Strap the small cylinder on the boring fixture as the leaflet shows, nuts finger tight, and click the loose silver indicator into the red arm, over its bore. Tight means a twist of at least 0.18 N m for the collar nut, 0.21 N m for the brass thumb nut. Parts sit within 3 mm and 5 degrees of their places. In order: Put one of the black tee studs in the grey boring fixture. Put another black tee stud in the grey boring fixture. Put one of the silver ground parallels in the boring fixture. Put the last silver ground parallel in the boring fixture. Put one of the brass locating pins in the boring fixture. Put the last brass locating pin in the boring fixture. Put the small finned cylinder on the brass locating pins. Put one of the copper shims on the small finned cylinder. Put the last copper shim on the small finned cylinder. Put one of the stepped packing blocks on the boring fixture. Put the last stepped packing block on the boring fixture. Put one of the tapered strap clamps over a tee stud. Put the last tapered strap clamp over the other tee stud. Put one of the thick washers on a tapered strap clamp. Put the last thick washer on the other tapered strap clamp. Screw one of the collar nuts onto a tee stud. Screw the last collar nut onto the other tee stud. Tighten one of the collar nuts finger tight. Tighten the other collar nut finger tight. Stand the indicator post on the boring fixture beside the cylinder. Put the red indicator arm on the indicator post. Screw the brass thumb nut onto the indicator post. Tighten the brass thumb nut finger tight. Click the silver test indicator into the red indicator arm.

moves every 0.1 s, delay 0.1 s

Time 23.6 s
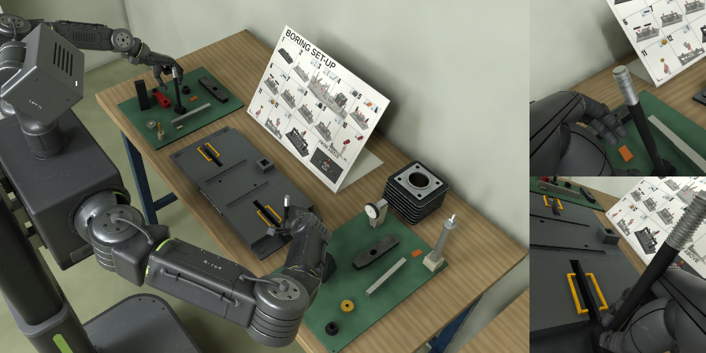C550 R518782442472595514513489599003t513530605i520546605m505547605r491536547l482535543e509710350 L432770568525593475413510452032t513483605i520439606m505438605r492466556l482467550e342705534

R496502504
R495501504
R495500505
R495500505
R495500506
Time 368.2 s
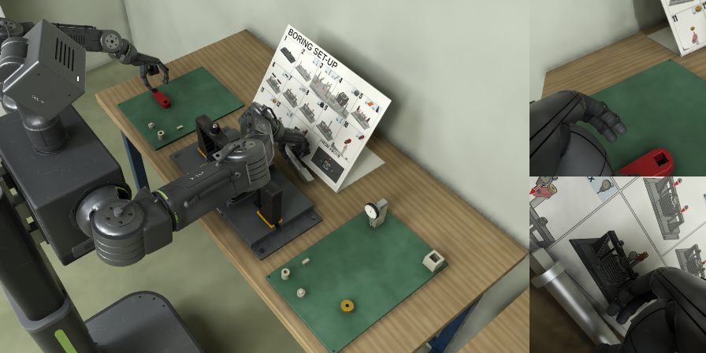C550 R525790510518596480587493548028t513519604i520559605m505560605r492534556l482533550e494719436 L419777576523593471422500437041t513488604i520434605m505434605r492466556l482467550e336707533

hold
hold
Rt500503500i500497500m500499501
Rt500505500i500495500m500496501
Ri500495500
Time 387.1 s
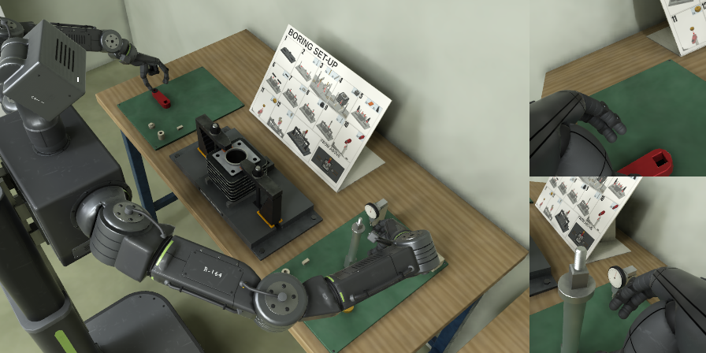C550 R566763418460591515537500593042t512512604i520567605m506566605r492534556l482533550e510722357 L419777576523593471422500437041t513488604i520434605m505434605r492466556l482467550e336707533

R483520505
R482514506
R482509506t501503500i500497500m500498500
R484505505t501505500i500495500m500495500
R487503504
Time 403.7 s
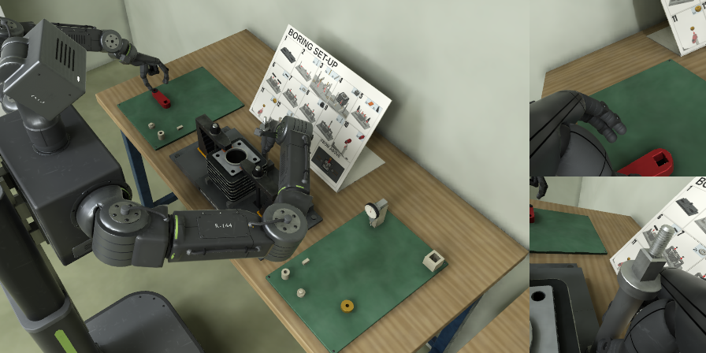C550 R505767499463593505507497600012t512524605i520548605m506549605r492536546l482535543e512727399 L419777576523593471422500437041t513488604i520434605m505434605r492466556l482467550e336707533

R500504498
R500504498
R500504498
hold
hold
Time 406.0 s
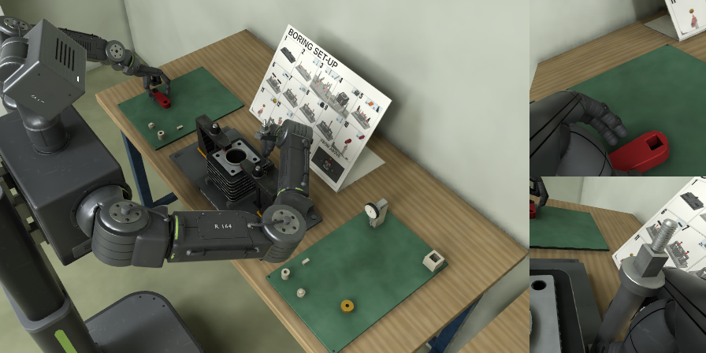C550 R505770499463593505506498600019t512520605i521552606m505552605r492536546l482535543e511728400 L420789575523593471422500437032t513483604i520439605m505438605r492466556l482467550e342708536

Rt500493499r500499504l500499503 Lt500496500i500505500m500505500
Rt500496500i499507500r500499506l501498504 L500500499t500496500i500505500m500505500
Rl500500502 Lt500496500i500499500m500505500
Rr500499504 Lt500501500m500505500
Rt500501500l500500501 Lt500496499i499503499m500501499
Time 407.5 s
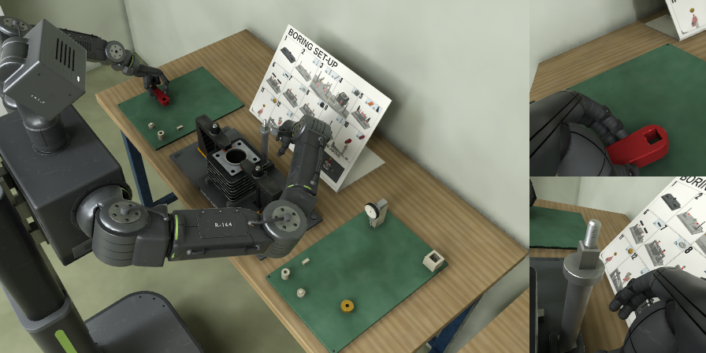C550 R516763498463593505506497600040t512513604i520566606m505566605r492533555l482533550e512725401 L420786575523593471422500437021t512478604i520444605m505445605r492467550l482467545e340708535

Lt502483495i499509498m500507498r500499498l500499498
hold
Lm499508497
Li499509497r499499499l500499499
hold
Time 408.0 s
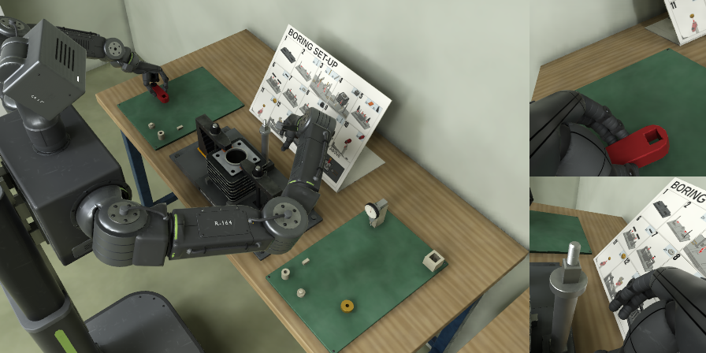C550 R517760498463593505506498600040t512513604i520566606m505566605r492533555l482533550e512723402 L420784576523593471422500437020t512478604i520444605m505445605r492466548l482466543e339707535

hold
hold
L501499498r500499500
hold
hold
L500498498
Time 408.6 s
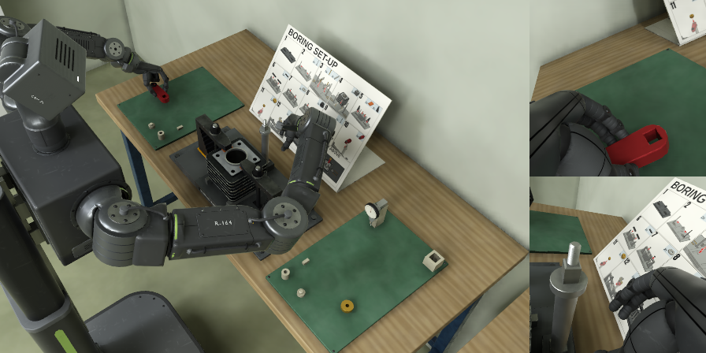C550 R517760498463593505506498600040t512513604i520566606m505566605r492533555l482533550e512723402 L420784575523593471422500437020t512478604i520445605m505445605r491464547l482465543e339707535

hold
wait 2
R501495491500502499500t500498500i500502500m500502500 L500499496500495500500
R503491481500504497500 L501500494499489500500
R506484464500507495500 L502500491499483500500
R509478449499510493500e510483445 L503500489500479500500
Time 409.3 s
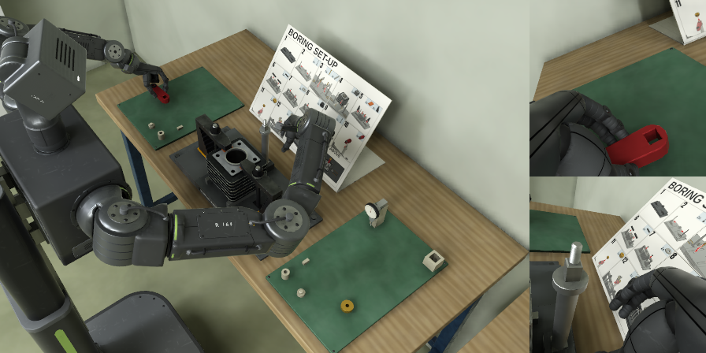C550 R518758494466594506510497599043t512511604i520567606m505567605r492533555l482533550e513722396 L420785575525593473428499431020t512478604i520445605m505445605r491464547l482465543e338707534

R511473437498512491500 L504500488500476500500
R512470431497513491500 L504500488500475499500
R512469429497514491500 L505500489500474499500
R512469429497514491500 L505500489500474499500
R513470428496514491500 L506500489500473499500
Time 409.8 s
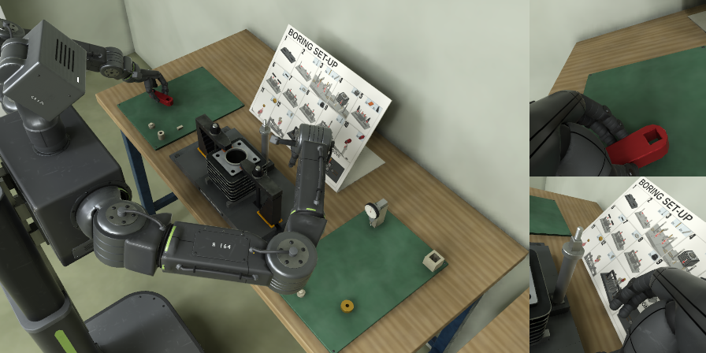C550 R523748470479597508527497596044t512511604i520568606m505568605r492533555l482533550e515714370 L422786570532593481454498411020t512478604i520445605m505445605r491464547l482465543e336708533

R513469428495514490500 L505499489501473498500
R513469428495514491500 L505500490501473498500
R513469429494514491500 L505500490501473499500e512504505
R512469430494514491500e475481449 L505500489500474499500
R512471433494513492500 L504501489500474499500
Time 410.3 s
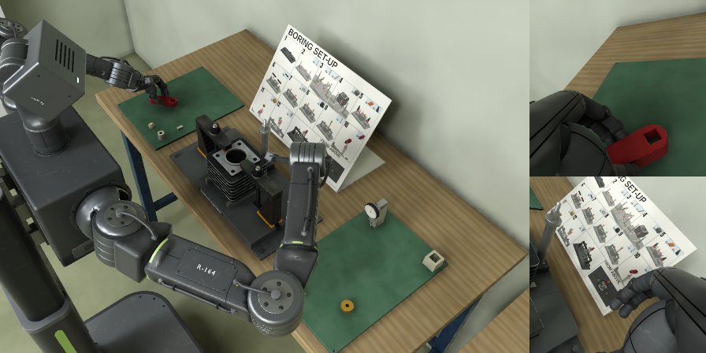C550 R530735440494600505545498589044t512511604i520568606m505568605r492533555l482533550e508707347 L424786567538592495491499400020t512478604i520445605m505445605r491464547l482465543e339709535

R510476444495511493500 L505501488500474499500
R507482457496508495500 L504502489500475499500
R504489474 L504505490500478500500
L503509492500483500500
L502510495
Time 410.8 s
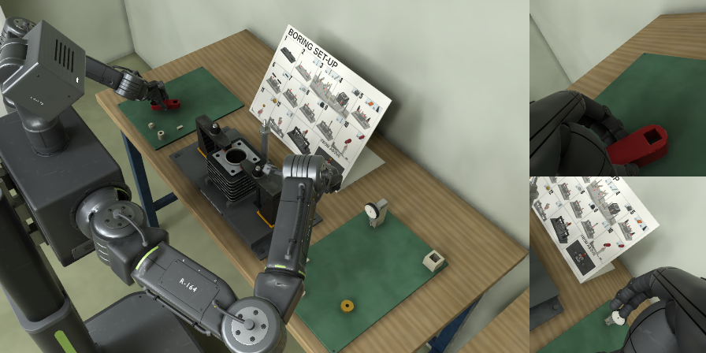C550 R533729427500600501553499585044t512511604i520568606m505568605r492533555l482533550e501704337 L426787564539592506518498402020t512478604i520445605m505445605r491464547l482465543e347710538

R500499498 L500510498
L499506499500498500500
hold
hold
hold
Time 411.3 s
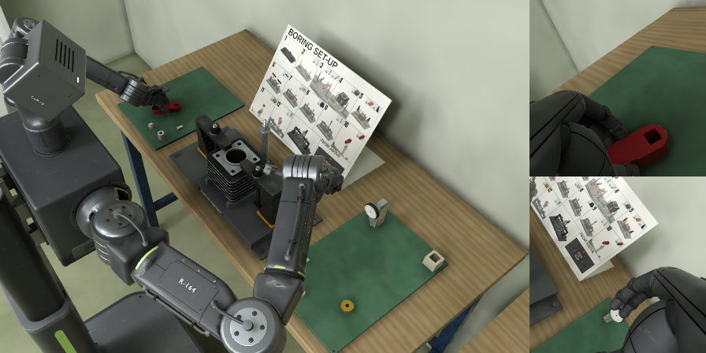C550 R533729427500600501553499585044t512511604i520568606m505568605r492533555l482533550e501704336 L426790563538592508523498403020t512478604i520445605m505445605r491464547l482465543e350711539

hold
hold
L499500500
R499499500 Lt501483495i499510497m500507498
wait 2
R499500500 L499500500500499500500t501487496i499507498m500505498
Lt501496499i500502499m500502499
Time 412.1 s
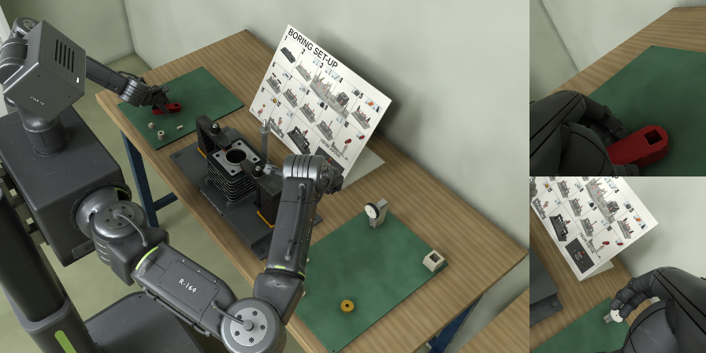C550 R533729427500600501553499585044t512511604i520568606m505568605r492533555l482533550e501704337 L426790563538592508523499403020t512478604i520445605m505445605r491464547l482465543e350711539

Lt500501500i500499500m500499500
Lt500501500i500498500m500498500
Lt500501500i500498500m500497500
Lt500501500i500497500m500497500
Lt500505500i500494500m500493500r500500501l500500501
L499499500t500507500i500493500m500490501r500501504l501502502
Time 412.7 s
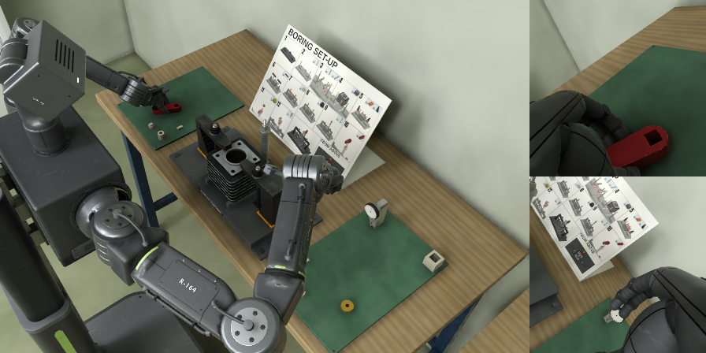C550 R533729427500600501553499585044t512511604i520568606m505568605r492533555l482533550e501704337 L426790563538592508524498403028t512481604i520441605m505441604r491464547l482465543e350711539

L499495500t501505500m500490501r500501503l500501503
L499489500m500492501r500501506l501502504
L499481499m500497500l500501505
L500474499m500502500
L499474499r500500502
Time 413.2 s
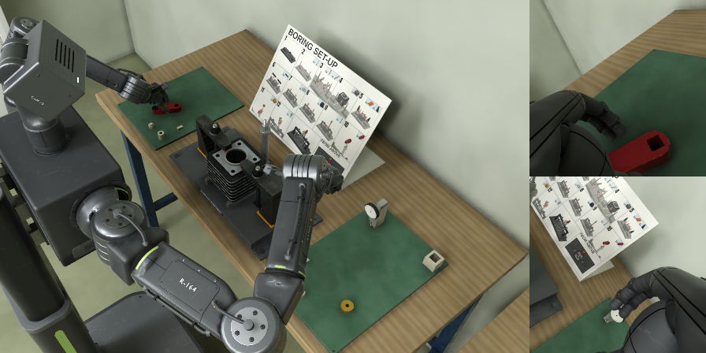C550 R533729427500600501553499585044t512511604i520568606m505568605r492533555l482533550e501704337 L426786563538592508524498403040t513486604i520435605m505432605r492466554l482468549e348710538

L500477499m500503500
L499485499
L499491500
hold
hold
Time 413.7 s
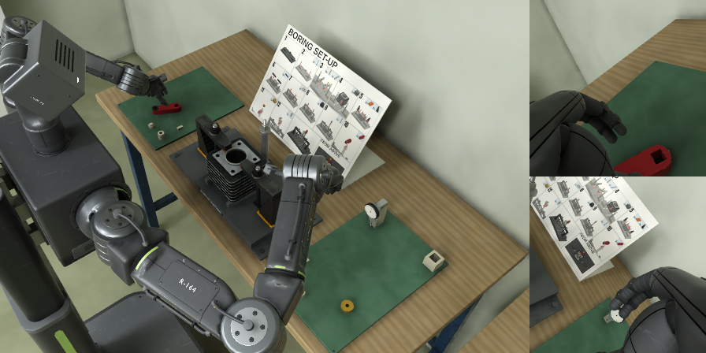C550 R533729427500600501553499585044t512511604i520568606m505568605r492533555l482533550e501704337 L426780563538592508524498403039t513487604i520435605m505435605r492466555l482468550e346709537

hold
hold
B504500500
B515499500
B529499500
B539498500
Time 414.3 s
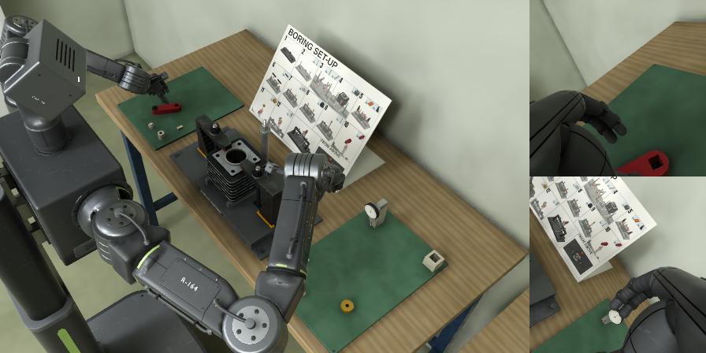C550 R536729429501600501553499585044t512511604i520568606m505568605r492533555l482533550e505704340 L429779566539592508524499403039t513487604i520435605m505435605r492466555l482468550e350709541

B540498500
B533498500
B520499500
hold
hold
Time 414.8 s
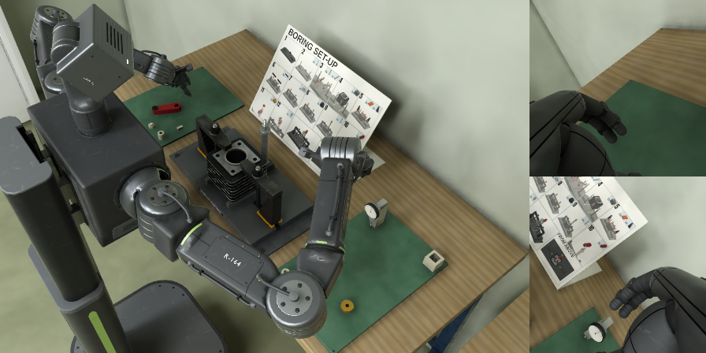C550 R549730439500600501553500585044t512511604i520568606m505568605r492533555l482533550e516704347 L442780575538592508524498403039t513487604i520435605m505435605r492466555l482468550e361709548

hold
hold
R503502503
hold
hold
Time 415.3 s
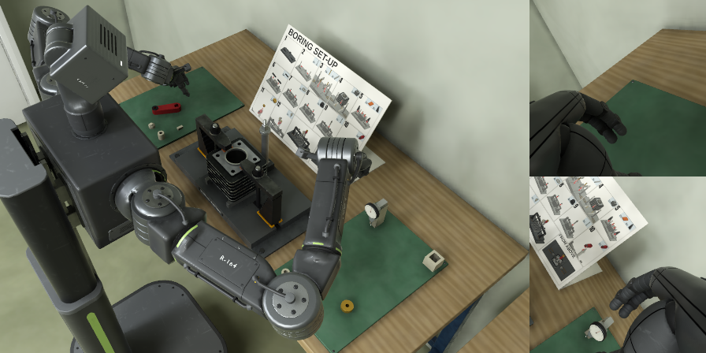C550 R549730439500600501553500585044t512511604i520568606m505568605r492533555l482533550e517704348 L442780575538592508524498403039t513487604i520435605m505435605r492466555l482468550e361709549

hold
L499499499
hold
hold
hold
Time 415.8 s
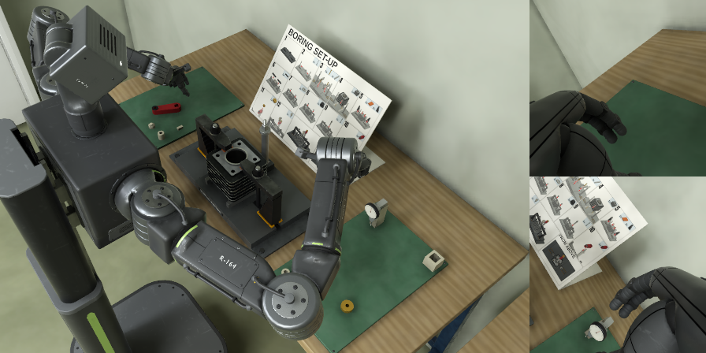C550 R549729438500600501553499585044t512511604i520568606m505568605r492533555l482533550e517704348 L442780575538592508524498403039t513487604i520435605m505435605r492466555l482468550e361709549

hold
R499500498 L499499499500501500500t500501500i500499500m500499500
R500505493500498500500 L499499499500505501500
R501513485500496500500 L499498499500511503500i500499500
R502526471500492500500 L497497498500522505500
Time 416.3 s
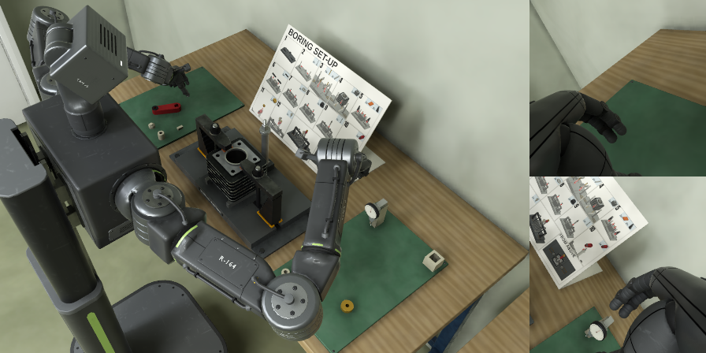C550 R549731437500600501552499586044t512511604i520568606m505568605r492533555l482533550e515704346 L441780574537593506520499402040t513487604i520435605m505434605r492466555l482468550e360709548

R502537458500489500500 L496495497500531508500
R503546448500486500500 L495494497501539509500
R504551443500485500500 L496494497502543510500
R505553441500485500500 L496494496503544510500
R505553441500485500500 L496494496504545510500
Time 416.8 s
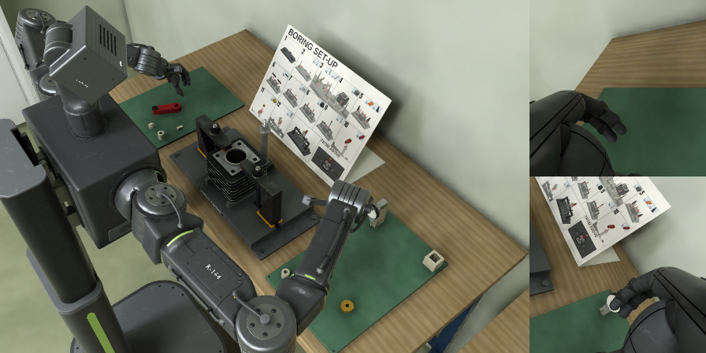C550 R550748419500600501536500593044t512511604i520568606m505568605r492533555l482533550e503703334 L440779573525596492472499404041t513487604i520434605m505434605r492466555l482468550e353708544

R505553441500484499500 L496494496505545509500
R505553442500484499500 L496494496506545508500
R504552446499486499500 L496494495508545508500
R504550454499488499500 L496494495509545507500
R502543468499491499500 L496494494510545506500
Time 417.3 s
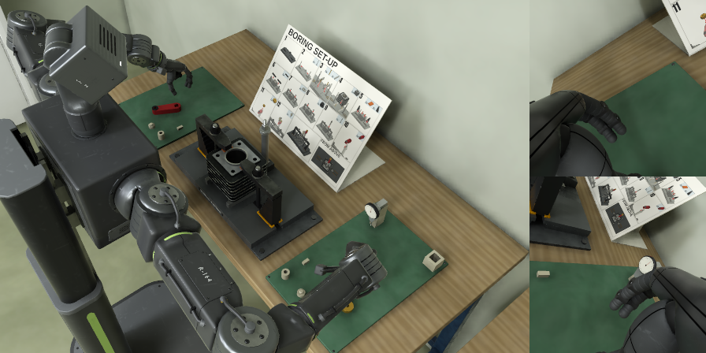C550 R553768398500600501517499598044t512511604i520568606m505568605r492533555l482533550e497701330 L438777571507599490423499436041t513487604i520434605m505434605r492466555l482468550e349707542

R501536481 L496494494510545505500
R500523491 L495494494511546503500
L494495494511546502500
L494495494511546501500
R499501499 L494495493511545500500
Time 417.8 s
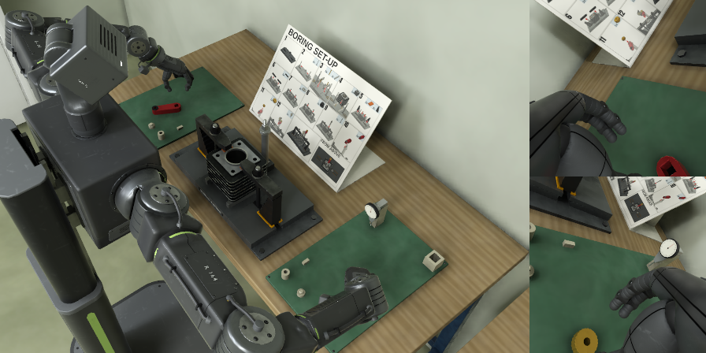C550 R553777393500600500512500599044t512511604i520568606m505568605r492533555l482533550e498703331 L436775569499600503400499490041t513487604i520434605m505434605r492466555l482468550e348707542

L494495493511545498500
L494495493511545497500
L493494494510546496500
L493495494510546495500
L493495494509546493500
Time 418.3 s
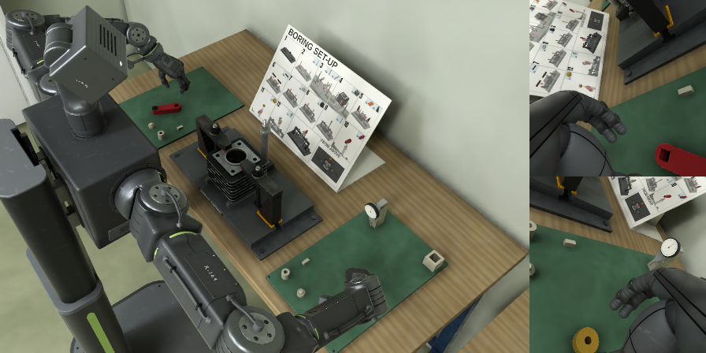C550 R553778393500600500513500599044t512511604i520568606m505568605r492533555l482533550e498703331 L434773567508599515412499548041t513487604i520434605m505434605r492466555l482468550e349707542

L493495495508545492500
L492495495507545491500
L492496495506545491500
Re499500500 L493500496505543490500e515498508
L494505497504539491500e517499510
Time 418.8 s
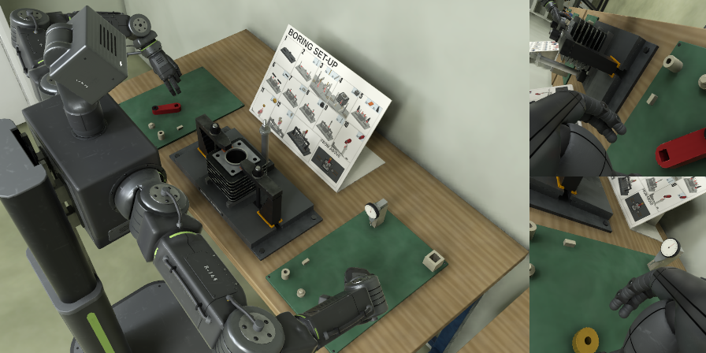C550 R553778393500600500513500599044t512511604i520568606m505568605r492533555l482533550e498703331 L432771565528595514455500589041t513487604i520434605m505434605r492466555l482468550e352707544

L495512498503528493500e515499509
L497517498
L498515499
hold
hold
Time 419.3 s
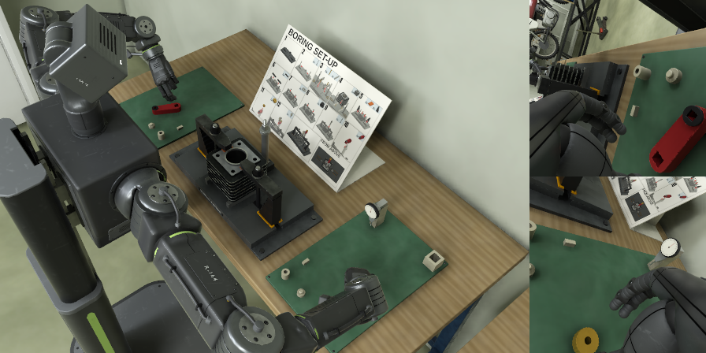C550 R553778393500600500513500599044t512511604i520568606m505568605r492533555l482533550e498703331 L431776564537593508478500598041t513487604i520434605m505434605r492466555l482468550e356707546

hold
hold
L499508499
L499517499
L499528499
L499533499500500501500t500497500i500502500m500503500
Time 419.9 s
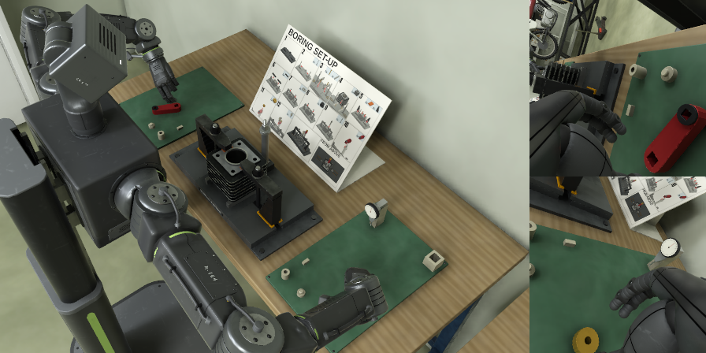C550 R553778393500600500513500599044t512511604i520568606m505568605r492533555l482533550e498703331 L431779564537593509478500597041t513487604i520434605m505434605r492466555l482468550e358708547

L500532500t500495500i500505500m500505500
L500527499m500505500
L499517499500500500500t500496500i500504500m500505500
L499509499t500496500i500504500m500505500
Lt500496500i500504500m500505500
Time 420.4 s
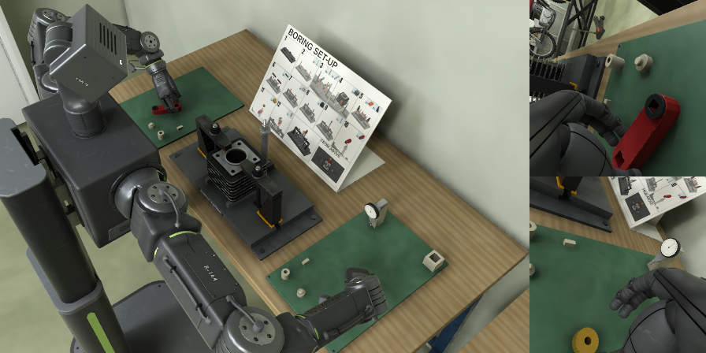C550 R553778393500600500513500599044t512511604i520568606m505568605r492533555l482533550e498703331 L431790564536593508478500598030t513482604i520440605m505440605r492466555l482468550e362710549

Lt500496500i500504500m500505500
Lt500499500i500504500m500501500
Lt500501500i500504500
Li500505500m500499500
Lt500498500i500501500m500502500
Lt500490498i500503499m500505498r500500499
L499500500t501483496i499506498m500508497r500500497l501499498
L499496500t501480494i499509497m500509496
L499491500t501482495
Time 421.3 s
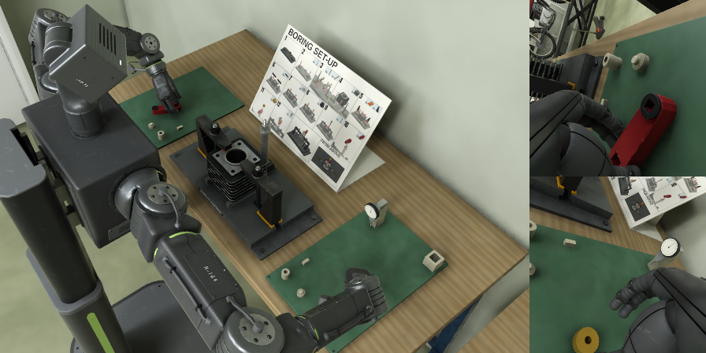C550 R553778393500600500513500599044t512511604i520568606m505568605r492533555l482533550e498703331 L431790564536593508478500598023t513479604i520444605m506443605r492466554l482467549e362710549

L499481500t501485496i499507498m499508497r500500498l500500498
L499474500t501487497i499506499m499507498r500500498
L499473499r500500498l500500498
L499478499r500500498l500500498
L500486499t501484496i499508498m500508498r500500498
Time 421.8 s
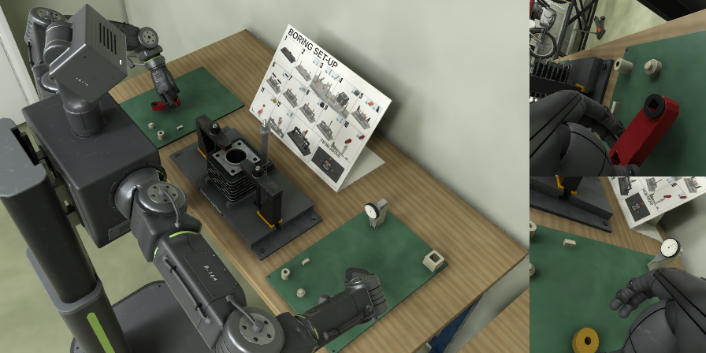C550 R553778393500600500513500599044t512511604i520568606m505568605r492533555l482533550e498703331 L431783564536593508478500597023t513479604i520444605m505444605r492466551l482467546e358708547

L500492500t501483495m500509497r500500498l500499498
Lt501482495i499509498r500499498
L499498500i499509497
Ll500499499
hold
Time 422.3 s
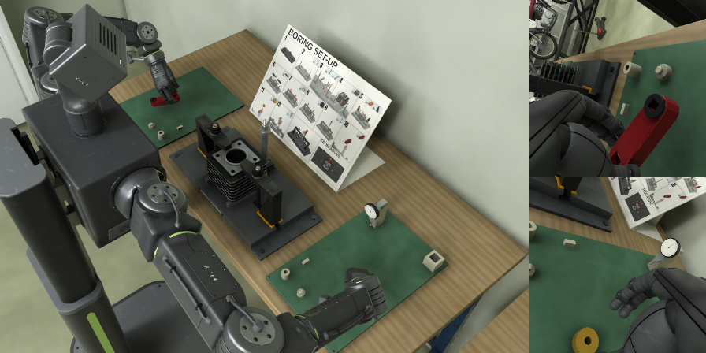C550 R553778393500600500513500599044t512511604i520568606m505568605r492533555l482533550e498703331 L431781564536593508478500598022t513479604i520444605m506444605r492465548l482466543e358708547

L499498499
L502492496500499500500r500499499
L506483492501498500500
L514469485502496500500
L522456477502494499500
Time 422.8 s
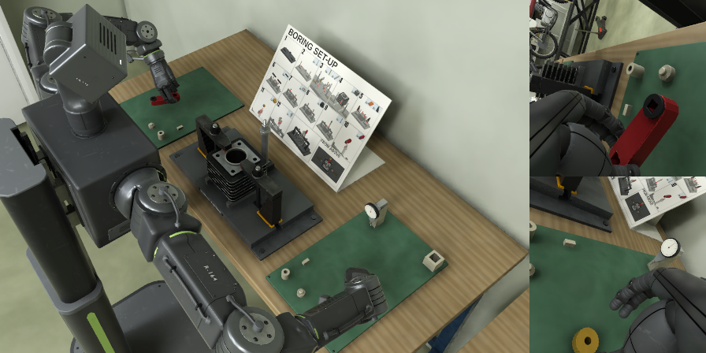C550 R553778393500600500513500599044t512511604i520568606m505568605r492533555l482533550e498703331 L433777563536593510476499597022t513479604i520444605m506444605r492464547l482465543e356707546

L531450468503493499500
L537449461503492499500
L543455456503492499500
L546461452503492500500
L549467450503492499500
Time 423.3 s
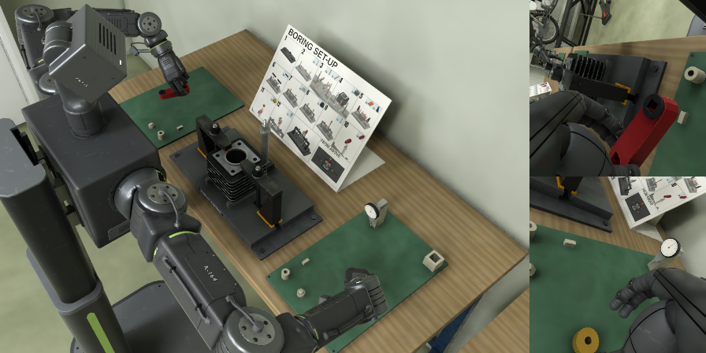C550 R553778393500600500513500599044t512511604i520568606m505568605r492533555l482533550e498703331 L446760551535592517467495594022t513479604i520444605m506444605r492464547l482465543e357705547

Re500501500 L551471448503492499500e535489514
L552473447503492499500
L552474446503492499500
L552475446503492499500
L552475446503492499500e564480510
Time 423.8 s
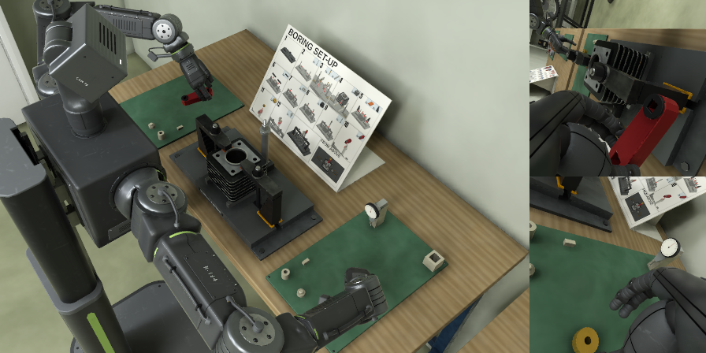C550 R553778393500600500513500599044t512511604i520568606m505568605r492533555l482533550e498703330 L466749532532591525457491590022t513479604i520444605m506444605r492464547l482465543e373700552

L553475446503492499500e571475505
L553475446503492499500e575472499
L553475446503492500500e577471493
L552475446503492500500e577471486
L551477448503492500500e576472479
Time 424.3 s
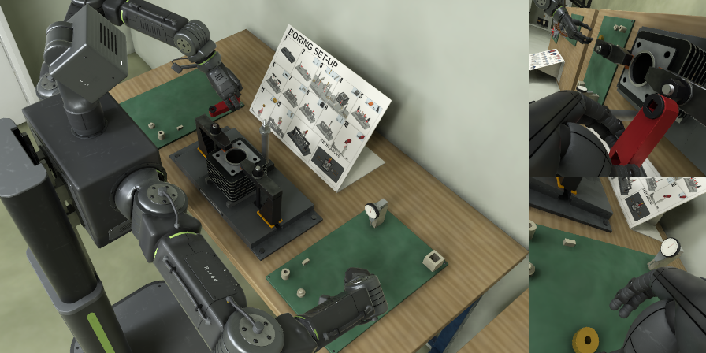C550 R553778393500600500513500599044t512511604i520568606m505568605r492533555l482533550e498703330 L486740512529590532448487584022t513479604i520444605m506444605r492464547l482465543e401690552

L548481451503492500500e570476475
L537492462e554485478
L524503475501496499500
L511508487
hold
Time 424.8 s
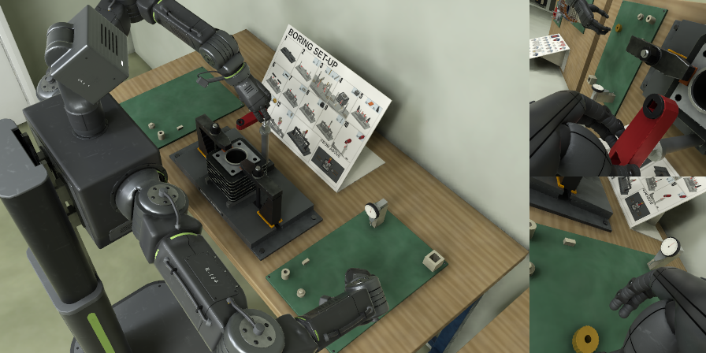C550 R553778393500600500513500599044t512511604i520568606m505568605r492533555l482533550e498703330 L502736497525589537441484579022t513479604i520444605m506444605r492464547l482465543e421684545

hold
hold
hold
hold
hold
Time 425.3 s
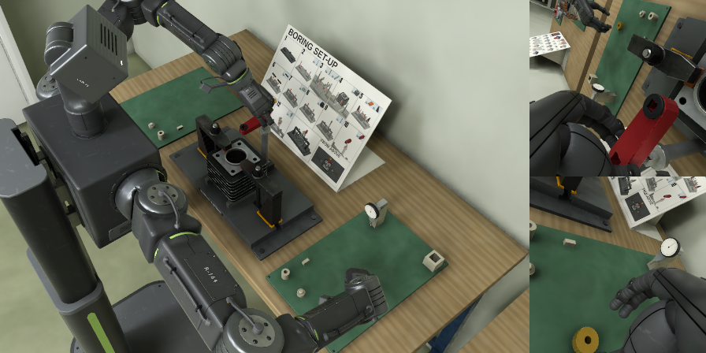C550 R553778393500600500513500599044t512511604i520568606m505568605r492533555l482533550e498703330 L503737496526589537440484579022t513479604i520444605m506444605r492464547l482465543e422685545

hold
L498499501
L498499501
L498499501
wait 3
L497500501501500498500
L497502501
L497504501
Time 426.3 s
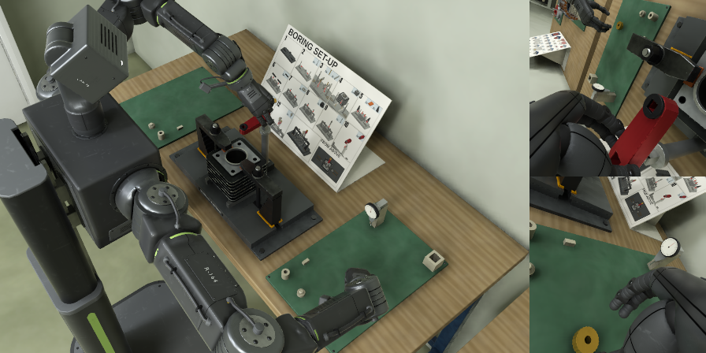C550 R553778393500600500513500599044t512511604i520568606m505568605r492533555l482533550e498703330 L502738496527589538440485579022t513479604i520444605m506444605r492464547l482465543e421685546

L498506500
L498507500
L499507499
L498507498
L498507498
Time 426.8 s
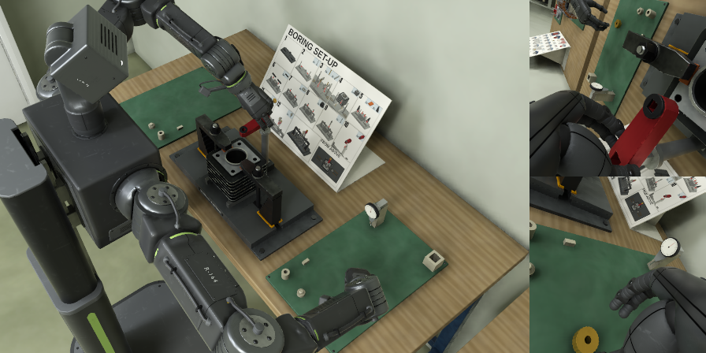C550 R553778393500600500513500599044t512511604i520568606m505568605r492533555l482533550e498703330 L502740496527588538440485579022t513479604i520444605m506444605r492464547l482465543e421686546

L498506498
L498505499
L498505499
L498504501497500500500
L499503502493500501500
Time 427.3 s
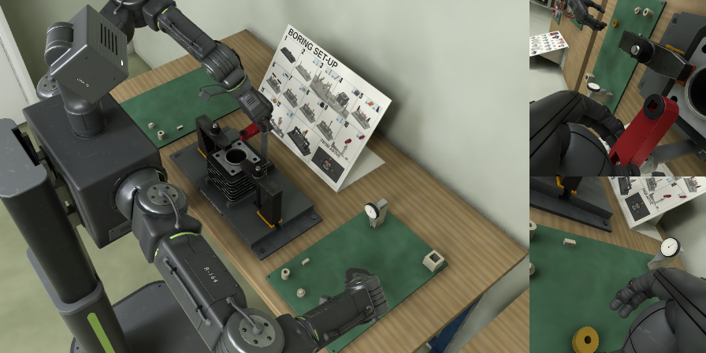C550 R553778393500600500513500599044t512511604i520568606m505568605r492533555l482533550e498703330 L502743496527589538440485579022t513479604i520444605m506444605r492464547l482465543e422688546

L499501504489500501500
L499500505486500501500
L499501506487500501500
L499502505489500501500
L499504503493500501500
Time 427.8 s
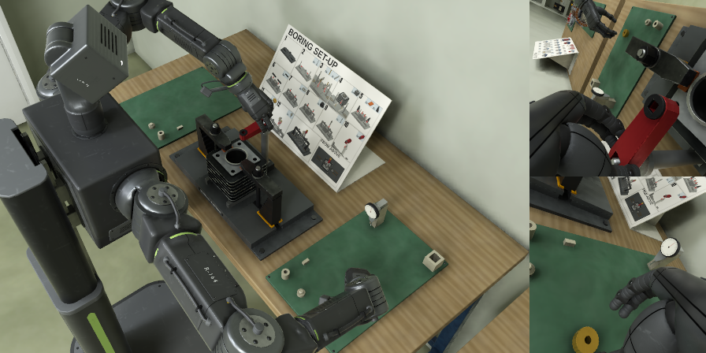C550 R553778393500600500513500599044t512511604i520568606m505568605r492533555l482533550e498703330 L502744497526594524440496580022t513479604i520444605m506444605r492464547l482465543e418692548

L499505501
L499507500
L499507500499500500500
L498506500
hold
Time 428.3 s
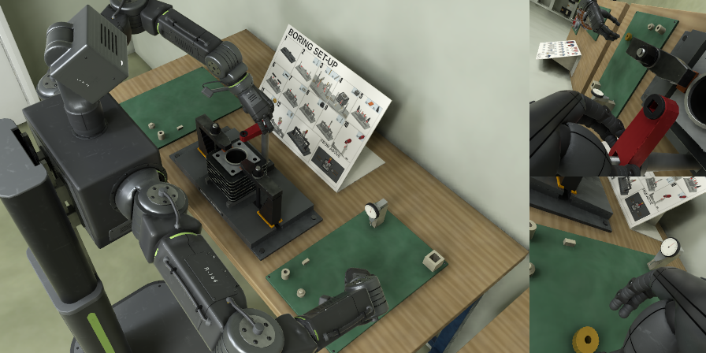C550 R553778393500600500513500599044t512511604i520568606m505568605r492533555l482533550e498703330 L502746497525595520440499580022t513479604i520444605m506444605r492464547l482465543e418695549

hold
hold
R498500500 Li500507498m499508497
R499507501 L499500500t500491498i500504499m499504499
R499514501 L499500500500499500500t500501500i499500500m501500500
R499523501 Li499499500m501499500
